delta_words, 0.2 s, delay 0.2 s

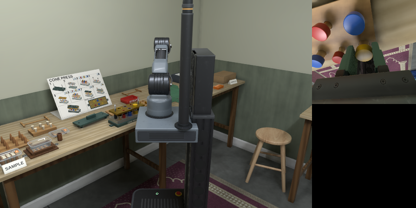R 50 678 1816, 0 100 0, 84 0 54, 32. Base. Camera 733, 0 35 94, 100 1 0

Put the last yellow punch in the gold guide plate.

R up 18 close 32 B500500500
